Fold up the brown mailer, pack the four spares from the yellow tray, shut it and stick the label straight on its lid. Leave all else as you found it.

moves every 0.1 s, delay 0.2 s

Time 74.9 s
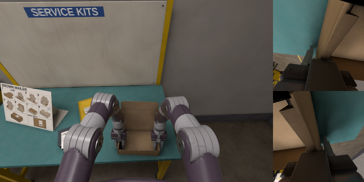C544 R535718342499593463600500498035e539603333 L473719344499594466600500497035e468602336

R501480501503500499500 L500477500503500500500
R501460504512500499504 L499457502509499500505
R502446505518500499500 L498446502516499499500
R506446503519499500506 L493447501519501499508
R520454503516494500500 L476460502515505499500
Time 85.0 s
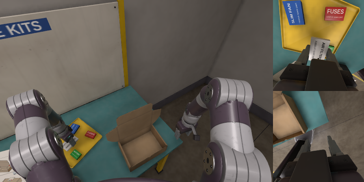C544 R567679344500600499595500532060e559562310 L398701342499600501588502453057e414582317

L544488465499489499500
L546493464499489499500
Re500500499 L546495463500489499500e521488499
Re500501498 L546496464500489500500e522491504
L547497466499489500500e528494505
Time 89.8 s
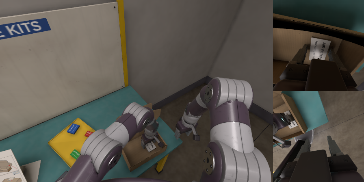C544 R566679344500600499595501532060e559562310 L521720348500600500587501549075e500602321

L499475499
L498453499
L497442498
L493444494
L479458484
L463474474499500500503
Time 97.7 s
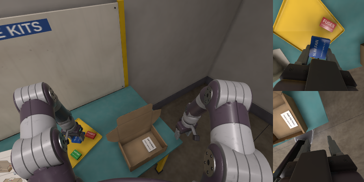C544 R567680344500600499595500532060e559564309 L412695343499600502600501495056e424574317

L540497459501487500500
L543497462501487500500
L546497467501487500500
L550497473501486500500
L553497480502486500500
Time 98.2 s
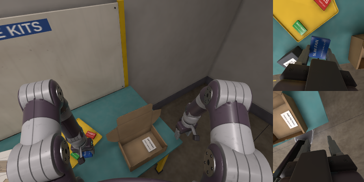C544 R567680344500600499595500532060e559564309 L433694322498600504598501518056e435567313

L555497487502487499500
L556498494502487499500
Re500500501 L556498500502487499500e547500475
Re500500500 L556498509501491498500e544500484
L556497516501494497500
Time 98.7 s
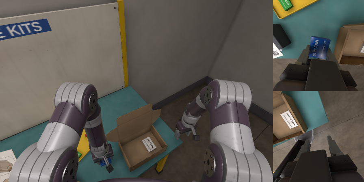C544 R567680344500600499595500532060e559563309 L461693315494600507591503542056e461566310

L548497522
L542498525
L535499524
L526501519
L520502516
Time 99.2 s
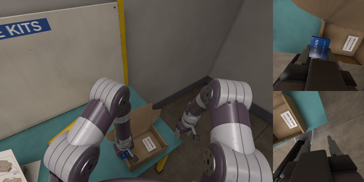C544 R566680344500600499595500532060e559563309 L485692324495600507587501549056e482565312

L518502514
L517502515501500499500e507506502
L517507515e506511501
L515524511
L512539508
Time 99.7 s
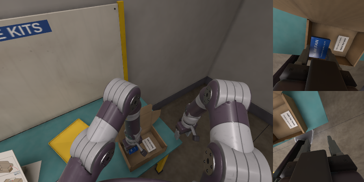C544 R566681344500600499595501532060e559563310 L494696332495600508587501549056e490569317

L506552505
L502551502
L499537499
L499521498
L499508499500500500500
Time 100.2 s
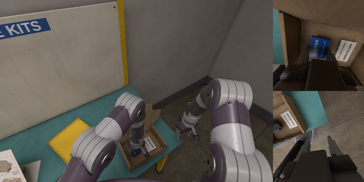C544 R566679344500600499595501532060e559563309 L498717335495600507587501549056e494589320

L499502499
L499501499
hold
hold
hold
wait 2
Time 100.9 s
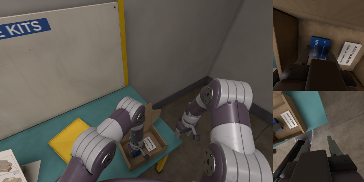C544 R566679344500600499595501532060e559563309 L499720335496600508587500549056e494594321

L499499499
hold
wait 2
L499500499500500500518
hold
hold
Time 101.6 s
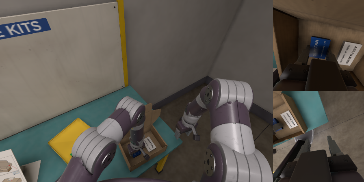C544 R566679344500600499595501532060e559563309 L498720335495600507587501548059e495594321

hold
L499496499
L500479499
L500458500
L499448499
L496449497500500500503
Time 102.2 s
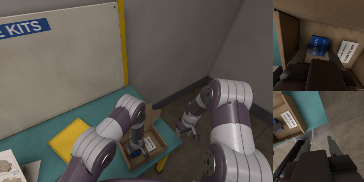C544 R566679344500600499595501532060e559563309 L499715335495600507587500548074e495591321

L488459490500500500500
L476471480
L468482473
L464491471
L461498468499500500503
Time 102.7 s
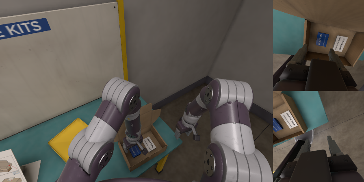C544 R566679344500600499595501532060e559563309 L492692330496600508588500548077e487566314

L457500469
L453500473
L447501478499497501500
L444501485499494500504
L443501493499492500500
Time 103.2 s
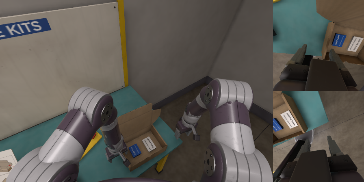C544 R567679344500600499595501532060e559563310 L469692317496600507587499549080e467566301

L443501500499492500500
L443503505499491500500
L444505509499491500504
L445507513498489500500
L446509516498486500500
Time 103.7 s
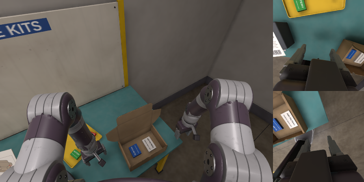C544 R567679344500600499595501532060e559563310 L443693317498600505580498560088e449567301

L451511516498485500500
L459511515499487500500
L465510514499489500500
L474507510499492501503
L487504504500496501500
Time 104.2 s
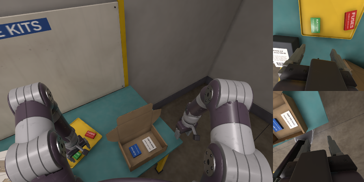C544 R567679344500600500595500532060e559563309 L417699325500600501563499578088e422572315

hold
hold
hold
L500499499
hold
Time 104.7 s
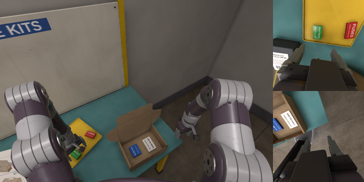C544 R567679344500600500595500532060e559563309 L414700327499600501560500580091e419573317

hold
L500499499499500500500
hold
hold
L490503504500496500500
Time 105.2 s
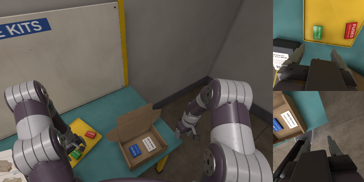C544 R567679344500600499595500532060e559563309 L414700327499600501560500580091e419573318

L471509512499490500500
Re500500501 L466511513498489499500e479516500
L478506509
hold
hold
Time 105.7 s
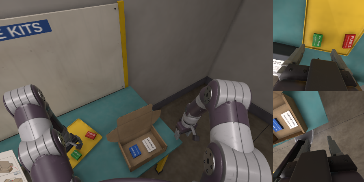C544 R567680344500600499595500532060e560563310 L407705331501600503552497585091e413578319

hold
hold
hold
hold
hold
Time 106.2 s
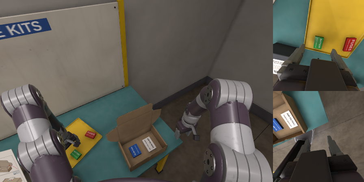C544 R567680344500600499595500532060e559563309 L403703331500600500551500586091e412578318

hold
L501499499500499500500
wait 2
L500499499
L500501499501500500488
L500511499
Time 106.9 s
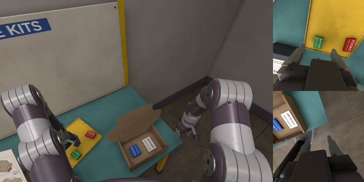C544 R567680344500600499595500532060e559563309 L404703331500600499550500587091e413578318

L501523498500500500477
L501529498
L501529498
L501524499
L501519499
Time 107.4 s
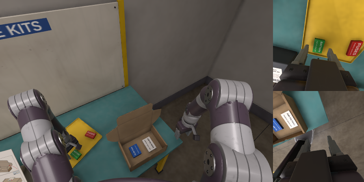C544 R567680344500600499595500532060e559563309 L404713331500600499550500587066e411585321

L501511499
hold
hold
hold
L500499499500500500465
hold
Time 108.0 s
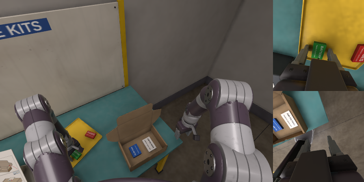C544 R567680344500600499595500532060e559563309 L404721331500600500550500587066e409594323

hold
hold
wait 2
L506478497500501500500
L512457495500503500500
L523451490500506500500
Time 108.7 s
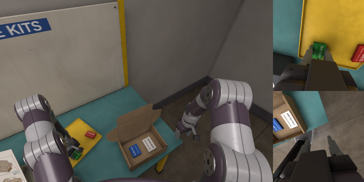C544 R567680344500600499595500532060e559563309 L404720331500600500550500587039e409594323

L533458485500509500500
L539464481499511500500
L542468480499512499500
L546477479499512499500
L550486479500511499500
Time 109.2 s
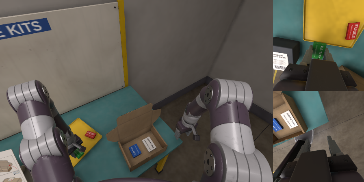C544 R567680344500600499595500532060e559563309 L418698325500600500562500579039e423569319

L552492482500511499500
L554495485500512499500
L555497489500512499500
L556498492500511499500
L556498496500511499500
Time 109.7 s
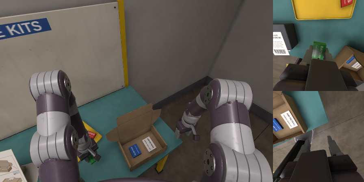C544 R567680344500600499595500532060e559563309 L442692317499600500575500566039e441565322

L555498500500511499500
L554498508500509499500
L551499514500505498500
L538499515
L525499514500501499500
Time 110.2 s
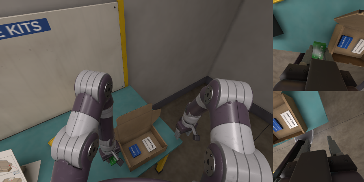C544 R566680344500600499595500532060e559563309 L473692318499600500587501550039e476564319

L518499512
L517500511
L520500512
L529500519
L539499526
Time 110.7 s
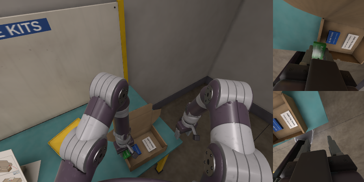C544 R567680344500600499595500532060e559563309 L486692324500600500587500549039e482565317

L544499531
L545499532
L545501532
L543505530
L534521524
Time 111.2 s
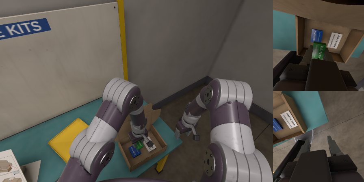C544 R566680344500600499595500532060e559563309 L505692338499600499587501549039e490570316

L523537516
L511549507
L503551502
L499539499
L498524499
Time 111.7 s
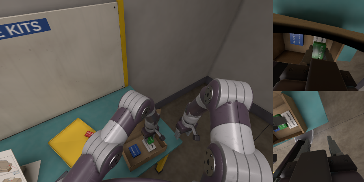C544 R566680344500600500595500532060e558563309 L521708349499600499587501549039e500593322

L499510499
hold
hold
hold
hold
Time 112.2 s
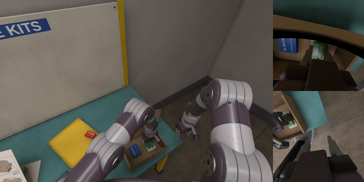C544 R566680344500600499595501532060e559563309 L521718349500600500587500549039e501598323

L498499499
L497500499
hold
hold
L499499499
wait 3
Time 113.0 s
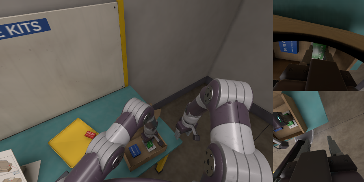C544 R566680344500600499595501532060e559563309 L520718349500600500587500549039e500598323

hold
hold
L499499499500500500518
hold
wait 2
L499487499
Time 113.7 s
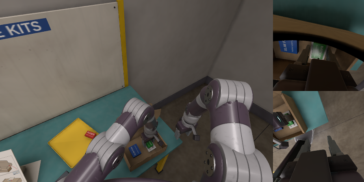C544 R566680344500600499595501532060e559563309 L520718349500600500587500549057e500598323

L499464499
L498447498
L494443496
L483453488500500500503
L468471477
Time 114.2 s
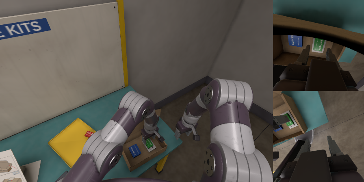C544 R566680344500600499595501532060e559563309 L520702349501600500587499549057e499587321

L457487469499500501503
L452495466
L452498465499500500503
L452500464
L456500468499500501503
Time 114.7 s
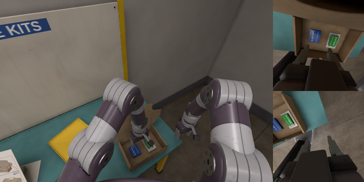C544 R566680344500600499595501532060e559563309 L499692334501600500587499549066e488568316

L464499475
L471500480
L474501481500499500503
L467501480500500499500
L456500479500502500503
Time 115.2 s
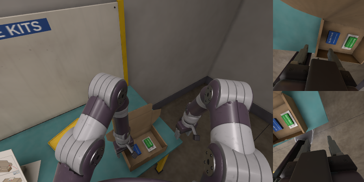C544 R567680344500600499595501532060e559563309 L483692323500600500587500549072e481565316

L447500483499506500500
L443500489500511500500
L442501496500515501500
L442501502500516501506
L445501510500516501500
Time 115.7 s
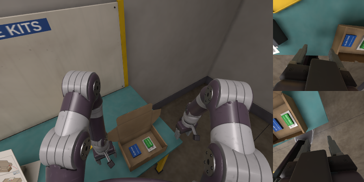C544 R567680344500600499595501532060e559563309 L458692315502600500592498539075e461565321

L447501519500517501500
L454502531500517502500
L463503542501517502506
L473505550501516501500
L478507554500516500500
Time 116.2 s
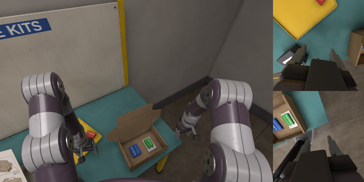C544 R567679344500600500595500532060e559563310 L432693325501600499599499510087e434566320

L481510555501516500500
L483514554501516500505
L486516553501515500500
L487517553501515501500
L491512540501512501500
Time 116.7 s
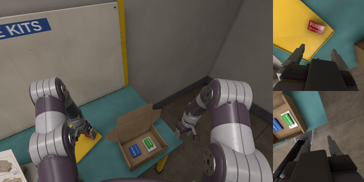C544 R567680344500600500595500532060e559563309 L421699352501600499598499481092e430576326

L496505519
hold
L500498500
L500499500501500500500
hold
